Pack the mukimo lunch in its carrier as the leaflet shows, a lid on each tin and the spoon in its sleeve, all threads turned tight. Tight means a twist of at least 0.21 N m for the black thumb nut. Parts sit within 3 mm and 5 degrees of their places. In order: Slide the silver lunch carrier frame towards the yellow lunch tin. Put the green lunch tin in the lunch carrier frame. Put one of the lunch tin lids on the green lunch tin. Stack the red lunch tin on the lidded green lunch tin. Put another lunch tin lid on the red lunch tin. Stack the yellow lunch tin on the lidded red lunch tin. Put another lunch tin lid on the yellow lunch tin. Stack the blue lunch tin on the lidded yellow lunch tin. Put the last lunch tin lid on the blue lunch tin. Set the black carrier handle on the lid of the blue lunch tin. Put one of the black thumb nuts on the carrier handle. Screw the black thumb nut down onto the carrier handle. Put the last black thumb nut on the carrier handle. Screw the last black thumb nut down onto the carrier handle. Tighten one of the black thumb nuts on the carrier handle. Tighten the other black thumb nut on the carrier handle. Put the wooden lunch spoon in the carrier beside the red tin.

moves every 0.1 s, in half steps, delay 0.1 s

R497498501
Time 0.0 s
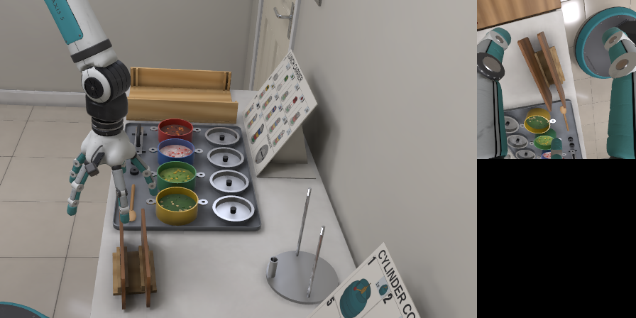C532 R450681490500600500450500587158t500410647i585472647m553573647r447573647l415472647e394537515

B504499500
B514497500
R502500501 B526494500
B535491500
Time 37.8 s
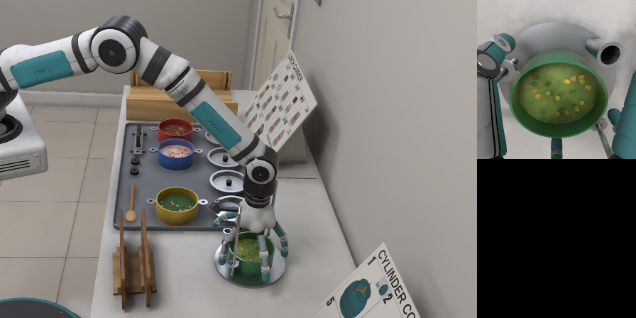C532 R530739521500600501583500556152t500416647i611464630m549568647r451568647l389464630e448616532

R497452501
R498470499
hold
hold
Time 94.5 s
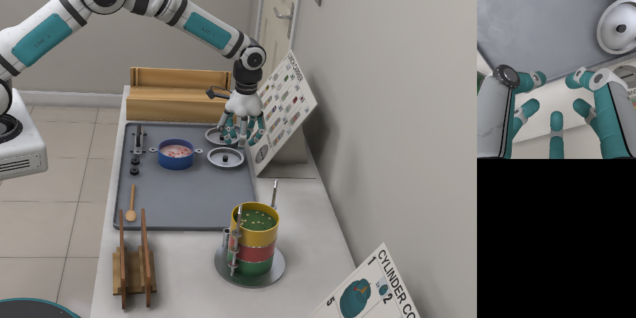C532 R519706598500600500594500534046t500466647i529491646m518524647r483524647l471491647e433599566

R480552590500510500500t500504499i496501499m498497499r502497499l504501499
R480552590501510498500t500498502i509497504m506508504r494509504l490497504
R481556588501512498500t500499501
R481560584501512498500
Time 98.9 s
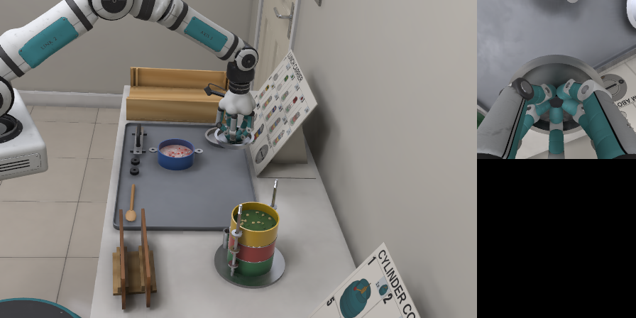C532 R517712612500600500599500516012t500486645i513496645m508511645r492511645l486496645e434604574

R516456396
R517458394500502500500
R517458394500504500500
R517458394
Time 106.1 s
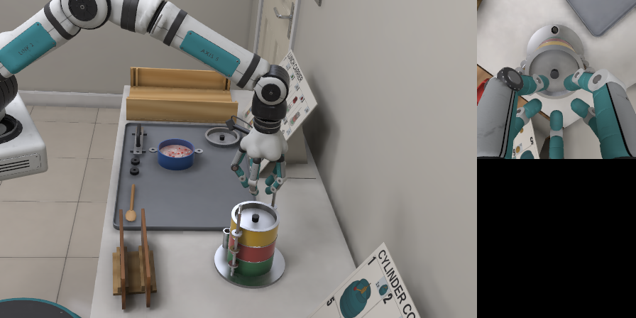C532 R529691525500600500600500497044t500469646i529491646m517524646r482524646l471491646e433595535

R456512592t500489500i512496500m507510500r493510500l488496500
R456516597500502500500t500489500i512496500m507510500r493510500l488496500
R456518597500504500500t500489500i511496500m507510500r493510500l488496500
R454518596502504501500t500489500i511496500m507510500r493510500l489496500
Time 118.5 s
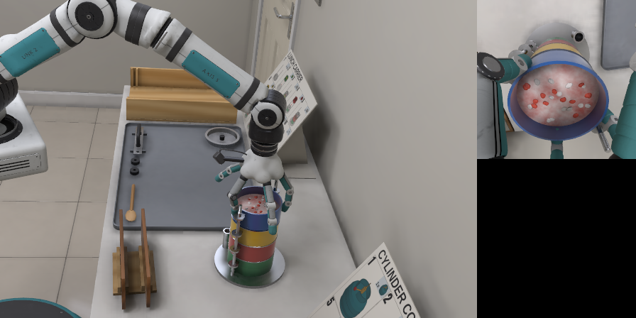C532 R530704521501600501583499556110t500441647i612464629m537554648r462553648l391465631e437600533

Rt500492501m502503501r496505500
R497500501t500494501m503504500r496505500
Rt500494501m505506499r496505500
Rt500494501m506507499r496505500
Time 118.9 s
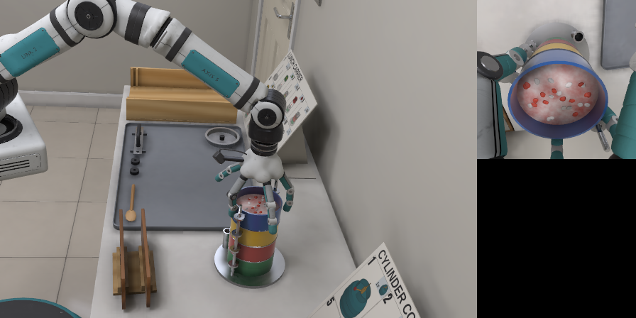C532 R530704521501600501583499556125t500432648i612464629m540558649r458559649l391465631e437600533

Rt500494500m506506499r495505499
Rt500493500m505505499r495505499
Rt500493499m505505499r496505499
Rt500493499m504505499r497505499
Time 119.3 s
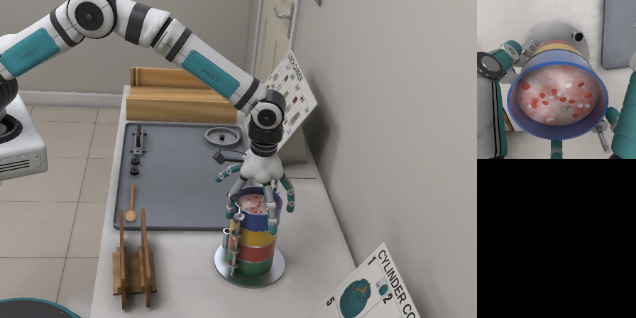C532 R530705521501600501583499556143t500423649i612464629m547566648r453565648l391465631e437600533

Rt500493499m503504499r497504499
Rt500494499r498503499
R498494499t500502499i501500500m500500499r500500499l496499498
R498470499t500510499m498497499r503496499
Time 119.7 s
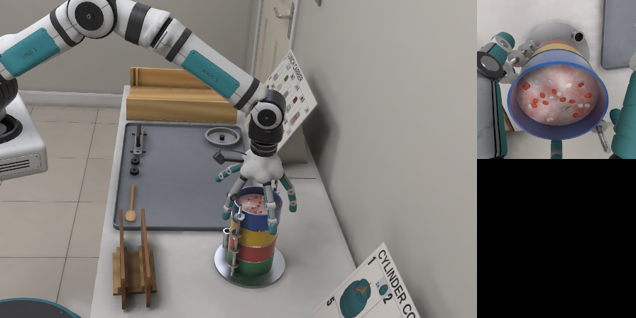C532 R530705521501600501583499556157t500414648i612464629m551571647r449570647l391465631e437600533

R497444501t500512499m496494500r505493500
R496432502t500509499m494492500r506492500
R497436512t500505500m494491500r506492500
R496454544500498500500t500504500m494491500r506491500
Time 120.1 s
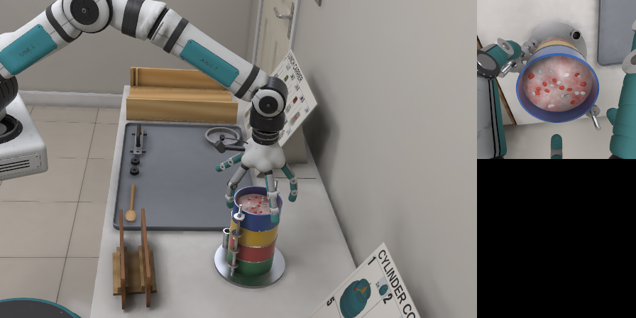C532 R530697521501600501583499556142t500425647i613464629m548566647r453565647l387463629e434596534

R494476578t500504500m494491500r506491500
R491490599500498500500t500505500m493491500r507491500
R491492608500496500500t500506500m493491500r507491500
R489496611t500507500m493491500r507491500
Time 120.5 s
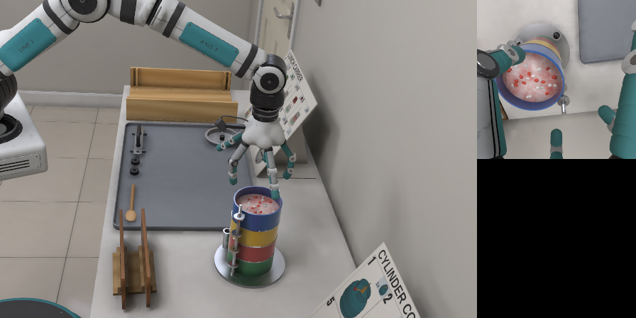C532 R529689536501600500582499557118t500431647i613464629m539554647r461553647l387464629e432593540

R488500613500496500500t500507500m493491500r507491500
R489502611503496499500t500507500m493491500r507490500
R487506610503496499500t500508500m493490500r507490500
R485510609t500508500m493490500r507490500
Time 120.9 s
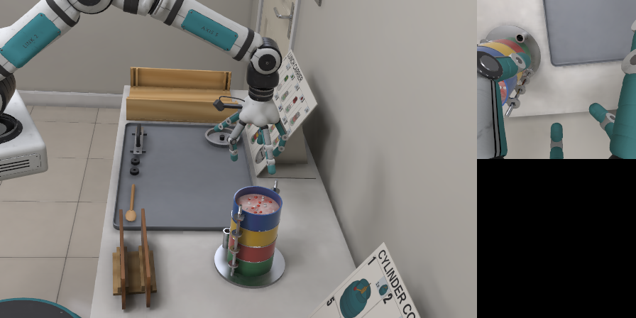C532 R527689560501600500580499560094t500440647i613464629m531543647r470542647l387464629e431592549

R484514608501496498500t500509500m493490500r507490500
R482520607t500510500m493490500r507490500
R478524605503496499500t500511500m493491500r506491500
R478530603503494499500t500511500m497495500r503496500
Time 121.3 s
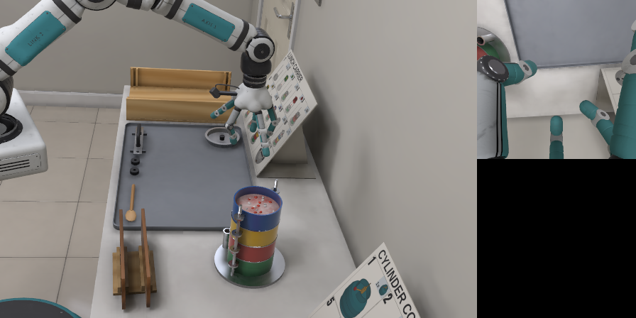C532 R524693584502600501579498562067t500451647i613464629m523531647r478530647l387464629e431594559

R476534602503494499500t500511500m497496500r502497500
R473540598501494498500t500511500
R472542597501494498500t500503499m497496499r503496499l501500501
R473546595t500512495i497500502m492489495r508489495l504501504
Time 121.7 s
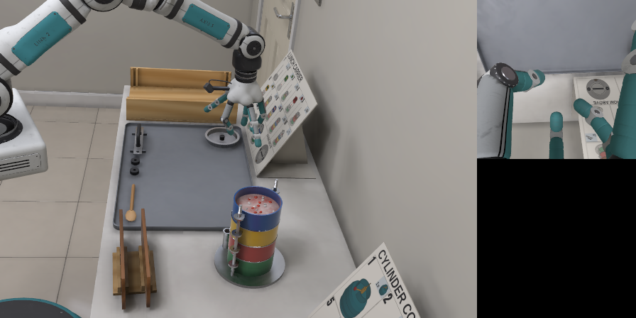C532 R519700606502600501576497565049t500465647i613464629m518525647r482525647l387464629e431598568

R474548596503496499500t500502500i500499500m500500499r501500500l500499500
R477548595503494499500t500505499i499500500m498497499r502498499l501500500
R479548596503494499500t500510496i496502504m496494497r504494497l502501502
R479546596501496498500t500499501i501500499m502503501r497503501l499500499
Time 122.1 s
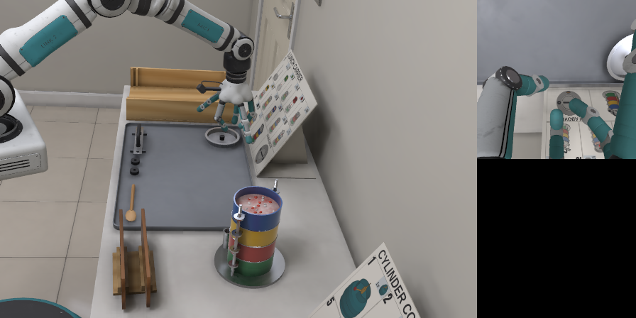C532 R514711627503600502574497568037t500471645i612463630m515521645r485521645l389463630e432605579

R482546596501496498500m504505502
R485546598503494499500m505507503
R488548597503494499500i503499497l497499497
R490552593l497499497
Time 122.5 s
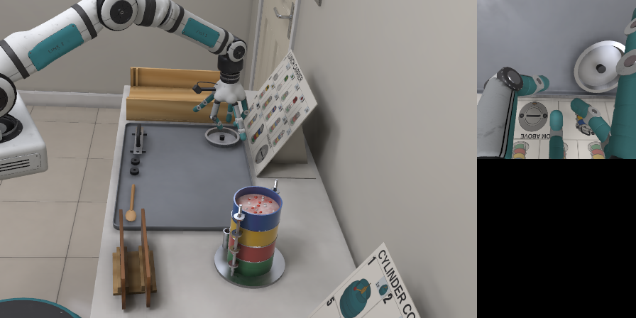C532 R510721649503600502571496570041t500471646i610464632m517523646r483523646l390464631e433618591

R489556586501496498500
R492556565
R495552541503498499500
R498532515
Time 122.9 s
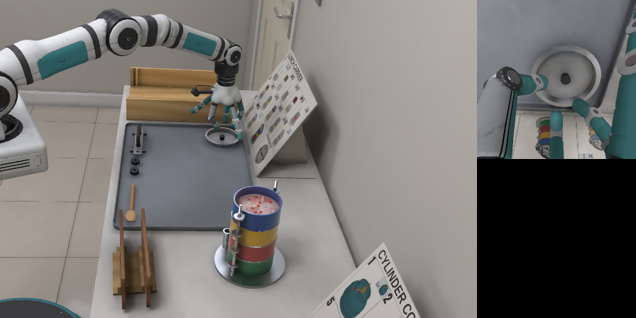C532 R508734667503600502569496572043t500470646i611464631m518524646r483524646l389464631e434639601

hold
R499496497
hold
R498500499t500501500i502499498m499499500r501500500
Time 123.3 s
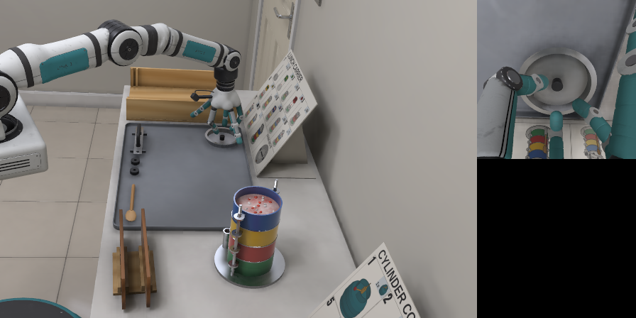C532 R508738670503600503569495572043t500470646i611464631m518524646r483524646l389464631e434644602

R497516501t500504500m497496500r503497500
R497532501t500508500m495493500r505494500
R498538499t500510500m494492500r506492500
R498532499501500498500t500511500m493491500r506491500
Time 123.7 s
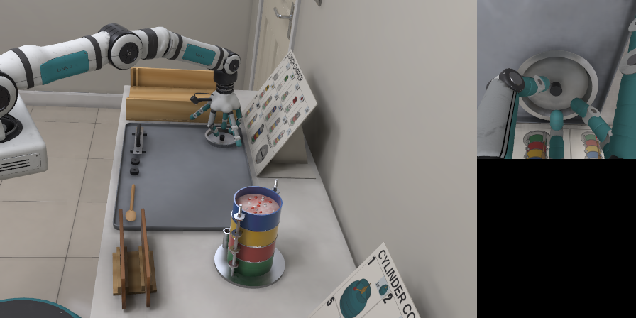C532 R508742670503600503569495572036t500474646i612463630m515521647r485521646l389464631e434648602

R498516499t500511500m493490500r507490500
R499504497t500501499m499498499r501498499l499500499
Rt500503497i499501501m497496497r502497497l501500500
Rt500508494i496502504m496494494r504494494l503501503
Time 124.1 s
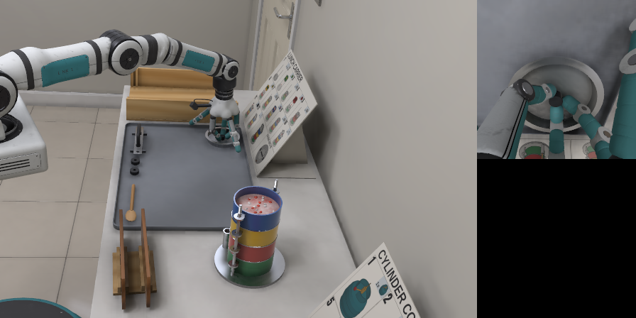C532 R508746671504600504569495572015t500485647i612463630m509512647r491513647l389464631e434652602

Rt500511494i493502506m494493495r505492495l505502504
Rt500509495i493502506m495494496l505502504
Ri493502505l505502504
Ri495502504l506502504
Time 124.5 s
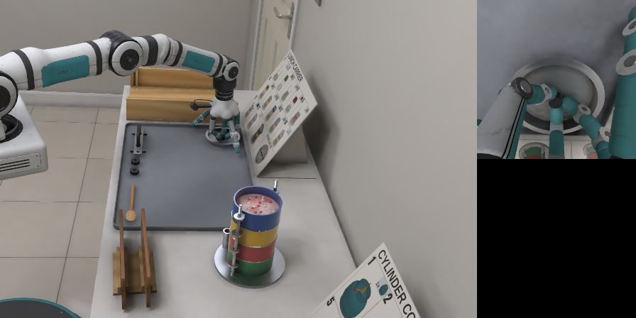C532 R508747671504600504569495572013t500486644i606466635m508511645r491513645l395466636e434652602

Ri496501503m496494496l506502504
R498494496i495502503l505501503
R498478496i498501501l505501503
R499458497i499500501l505501503
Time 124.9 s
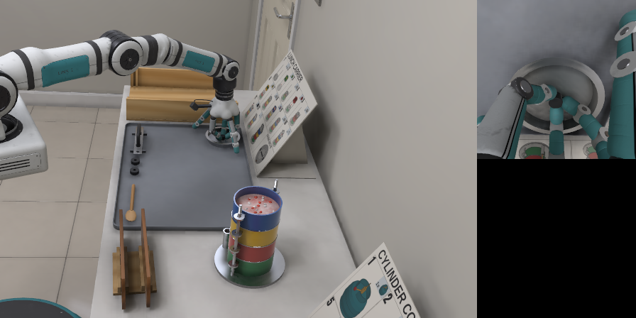C532 R508746671504600504569495572013t500486644i600468640m508511645r491513645l401468640e434651602

R500430493i496501502
R498412483500502500500
R503406458500508500500i498501501l502501501
R507416432499514502500i497501501
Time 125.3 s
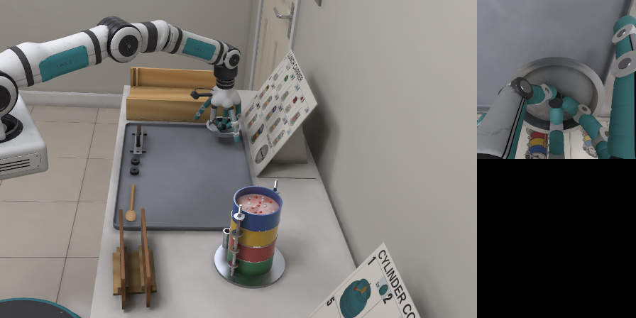C532 R508733669504600504569494572013t500486644i595469642m508511645r491513645l406469643e434639601

R509430413499518502500
R508440406499520502500i496501502l501501500
R509448401499522502500i496501502l501501500
R510452399499524502500l502501501
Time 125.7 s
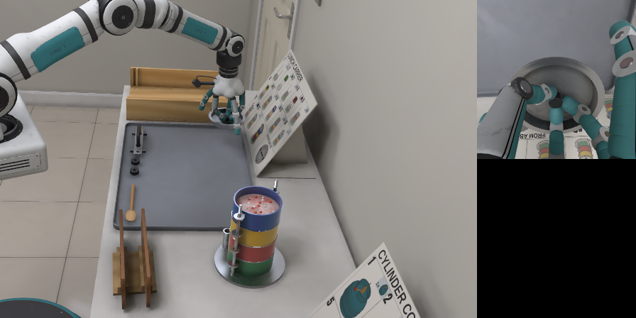C532 R510718653504600503578495563013t500486644i592470644m508511645r491513645l408470644e433618592

R511456398499524502500
R510458395499524502500
R510460395500526500500
R509460397500526500500
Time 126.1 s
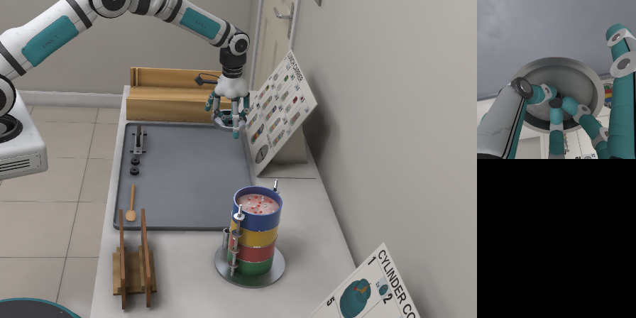C532 R512709631504600502588495548013t500486644i589471645m508511645r491513645l409471645e431605580

R507460396499528502500
R507460396497530501500
R507458396497530501500
R506458397499530502500
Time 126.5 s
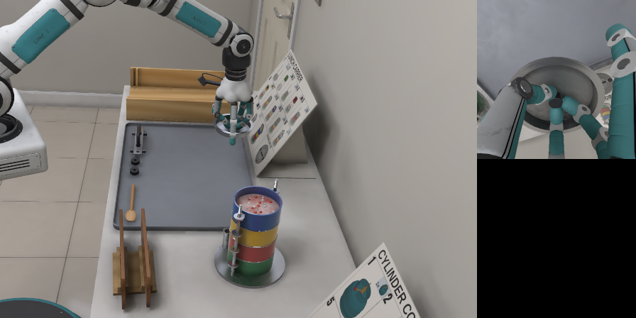C532 R514702612504600502595496531013t500486644i589471645m508511645r491513645l410471645e428595569

R507460396499532502500
R507462396500534500500
R510464395498534499500
R510468395498534499500
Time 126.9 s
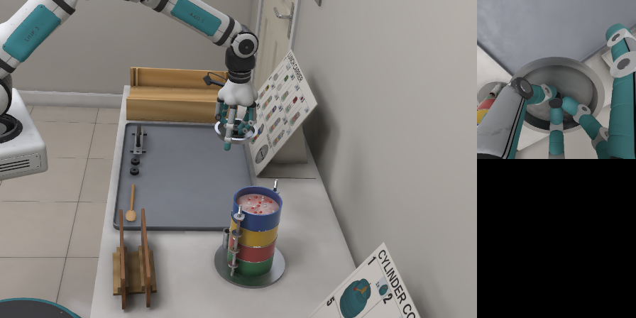C532 R516693587504600501600496505013t500486644i589471645m508511645r491513645l410471645e424589559

R513472394498534499500
R515476393499534502500m496495497r505492495l501500500
R518482393499534502500
R523488393498534499500
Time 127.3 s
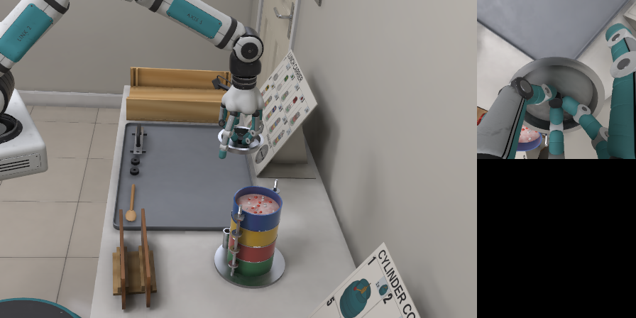C532 R519687564504600499598496479013t500486644i589471645m508511645r491513645l410471645e423586551

R523494393498534499500
R524498394498532499500
R528504396498530499500
R529508399499530497500
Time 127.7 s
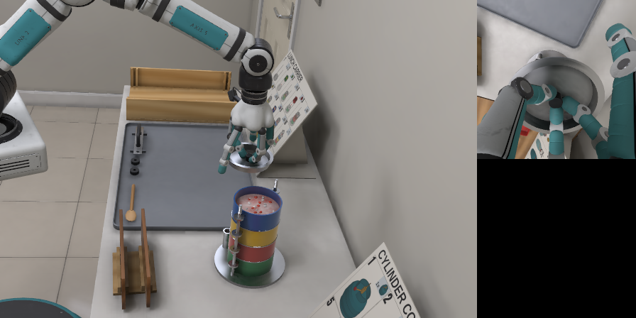C532 R524686541504600498590496456013t500486644i589471645m508511645r491513645l411471645e426588542

R524512415499526497500
R518514437498518499500
R508510466498510499500
hold
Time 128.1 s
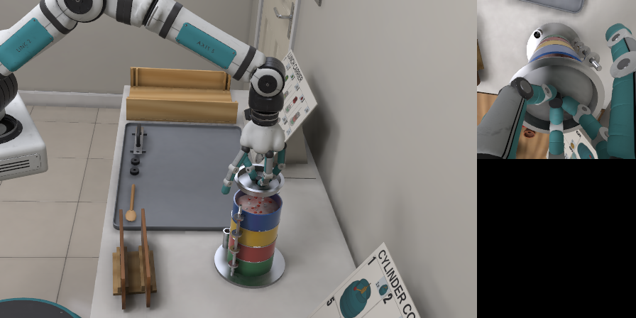C532 R530689523504600497580495440013t500486644i589471645m508511645r491513645l411471645e432593535

hold
hold
R500518504
R500540507
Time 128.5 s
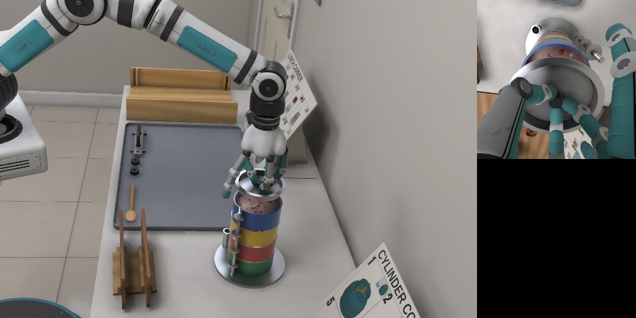C532 R530689521504600496579495439013t500486644i589471645m508511645r491513645l411471645e432594535

R499544506
R497532501
R496524500
R497520501
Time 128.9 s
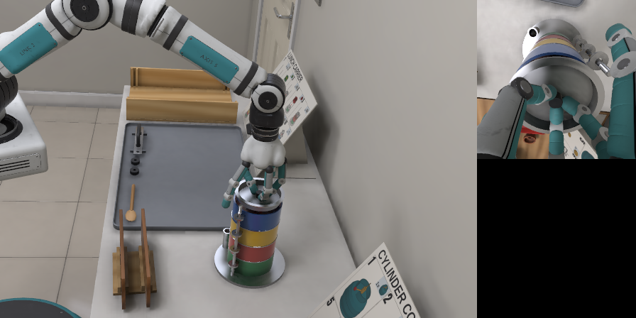C532 R531698522504600496579495439013t500486644i589471645m508511645r491513645l411471645e434596535

R497518501502500501500
R497516501
R498508499
hold
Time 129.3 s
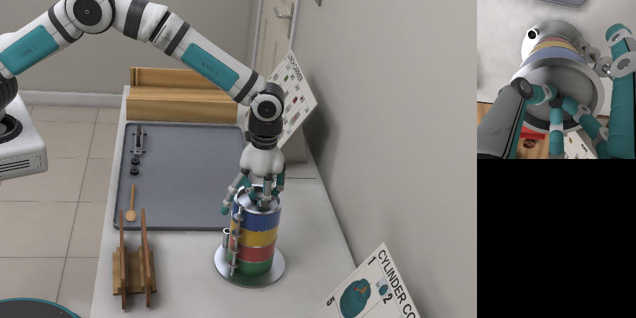C532 R531702522503600497579496439013t500486644i589471645m508511645r491513645l411471645e436598535

hold
Rt500504498m498497499r502496498
Rt500499500m500499500r500499500
Rm500501500r500501500
R497494501m501501500r500501500
R497474501t500499500r499501500
R497452501m501501500
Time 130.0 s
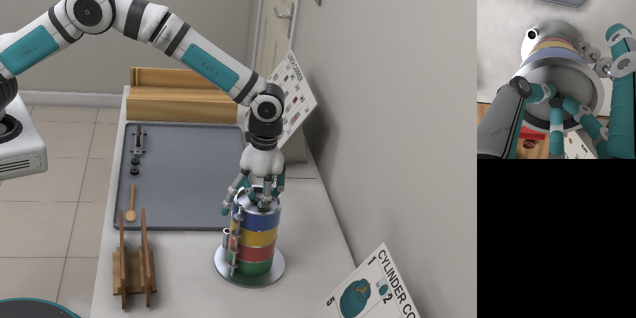C532 R531702522503600497579496439016t500485645i589471645m509513646r490514646l411471645e436598535

R494442503t500495500i502500499m503504500r497504500l498499499
R489450512500498500500t500490501i512496493m506509500r495508500l488496493
R474472538499496502500t500488502i515495491m507510501r494509501l487496492
R457494566499494502500i515495490r495507501l487496492
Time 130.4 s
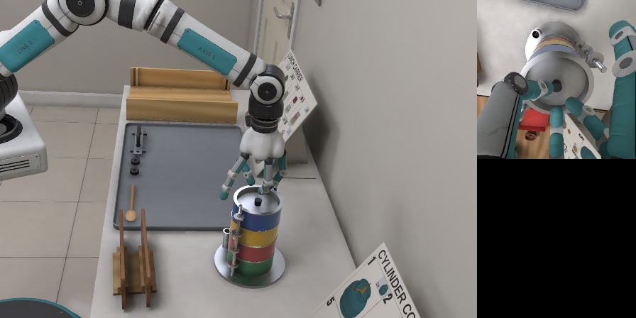C532 R529691524504600497579495439029t500477645i596469642m513518645r487519645l405469642e432594535

R444506585500494500500t500495501i512496491l489496492
R438510591500494500500i509497493m502502500l491497494
R435514592500492500500i506498495l492497494
R437514593502492501500i503499497
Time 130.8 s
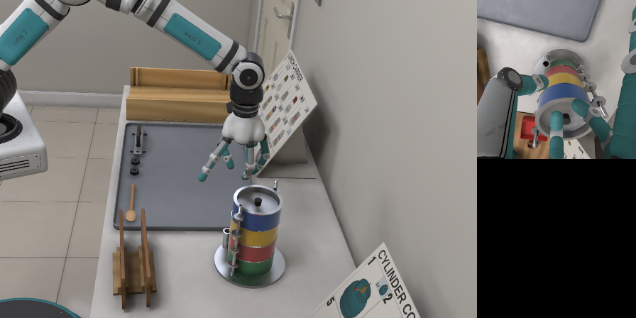C532 R518693542504600496582495443043t500471647i611464631m517523646r483524646l391464632e425587542

R437514593502492501500
R437516593501490503500i502499498l499500499
R437516593501490503500i502499498
R440516592502490501500i504499496l498499498
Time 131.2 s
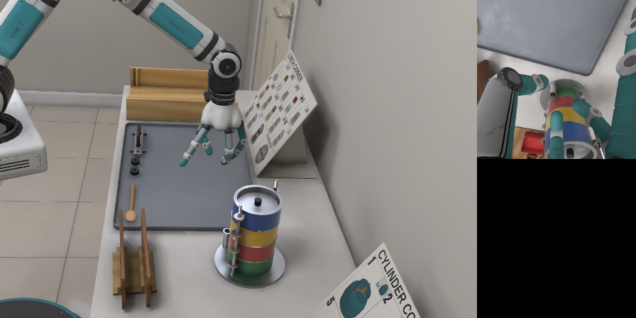C532 R504697563503600497586496449043t500470647i611464631m518524646r483524647l389464631e417582549

R438514591502488501500i502500498l497499497
R438516591502488501500i502499498l498499498
R438516591502486501500i503499497
R438516591502484501500i503499497l499500499
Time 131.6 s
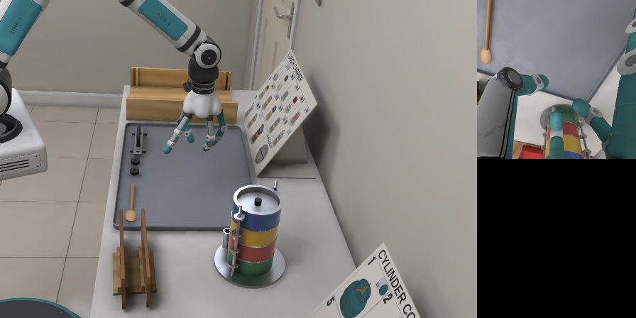C532 R491701583503600497590496456043t500470647i611464631m518524646r483524647l388463630e412579556

R438514591501480503500i501500498
R438516591501476503500
R438520591503470502500i502499498
R437526588503466502500l498499498
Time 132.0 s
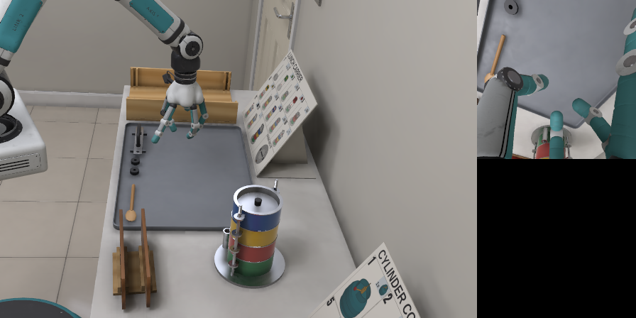C532 R478704603502600497596497472043t500470647i610464632m518524646r483524647l389464631e408579564

R437530586502468504500
R438534584501474503500i501500499
R438534584502480501500
R436534583503482502500
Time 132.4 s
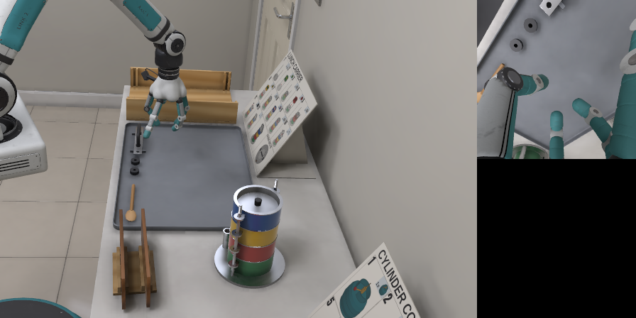C532 R465712622501600498600499493043t500470647i612463630m518524646r483524647l387463629e406581572

R435536580503484502500i502499498
R437538581502486501500
R439538582502488501500i502499498
R438538580502488501500
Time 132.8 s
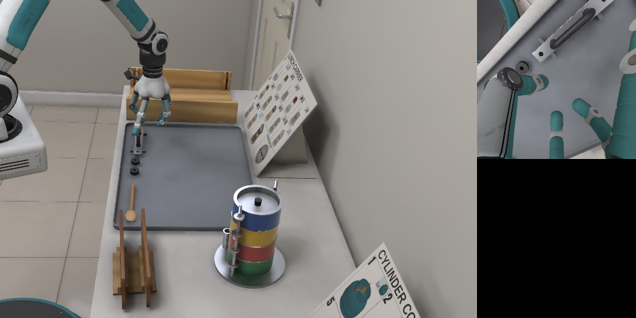C532 R451720641501600499600499505043t500470647i613463629m518524646r483524647l387463629e404585583

R447536568502490501500
R458530552502492501500
R478518526
hold
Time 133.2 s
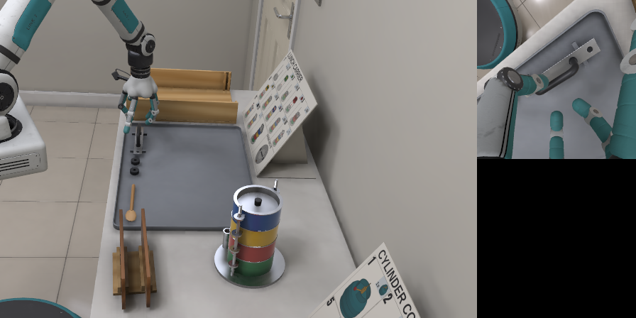C532 R441727655500600499599500512043t500470647i613463629m518524646r483524647l387463629e402592594

hold
hold
hold
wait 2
R500498496
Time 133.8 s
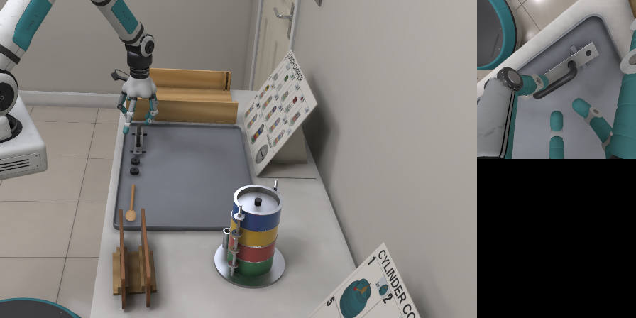C532 R440728655500600499599500511043t500470647i613463629m518524646r483524647l387463629e402592595

hold
hold
hold
R501514494t500503500m498498500r502497500
R501532491503502499500t500505500m497497500r503496500
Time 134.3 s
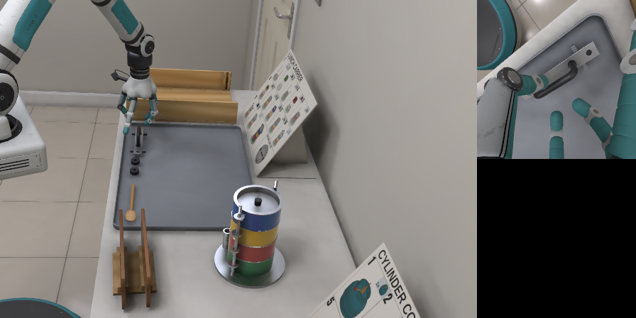C532 R441728655500600499599500511043t500470647i613463629m518524646r483524647l387463629e402592595

R500538493t500505500m497497500
R498532496t500505500m497496500r503496500
R499518497500500500500t500505500m498496500r503496500
R499506497t500505500m498496500r503496500
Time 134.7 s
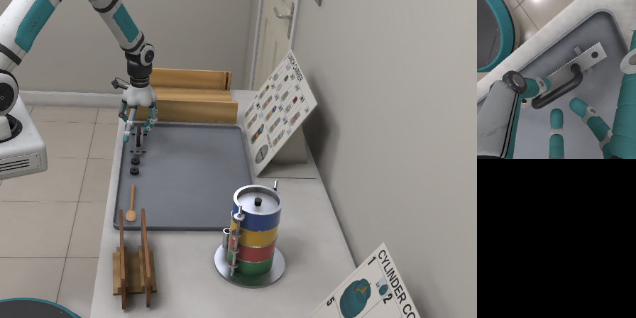C532 R441735654500600500599500510034t500476647i613463629m515521646r486520647l387463629e404595597

Rt500505500m497496500r503496500
Rt500505500m497496500r503496500
Rt500505500m497496500r503495500
Rt500505500m497496500r503495500
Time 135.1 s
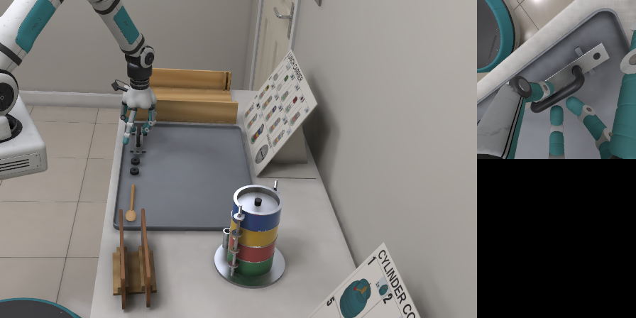C532 R441736654500600500599500510022t500482647i613463629m512516647r489516647l387463629e405596597

Rt500505500m497496500r503495500
Rt500500499m497496500r503495500
Rt500499499m497496499r501499499
Rt500505498m498498499r503496498l501500500
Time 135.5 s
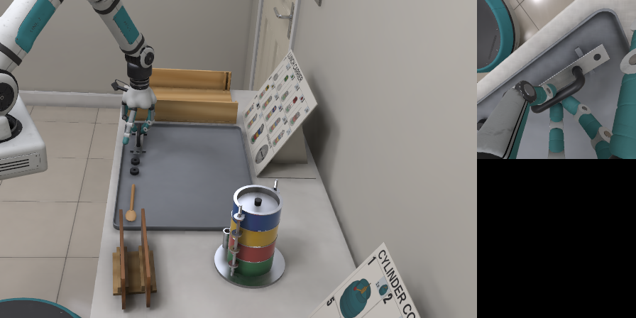C532 R441736654500600500599500510013t500486647i613463629m509512647r492512648l387463629e405596597

Rt500513494i498501502m496494495r505492494l503501502
R499494497t500519489i495502505m493490492r508488491l505502505
R499480497t500519488i493503506m492487491r509485490l506502505
R500458496i493502506l505502504
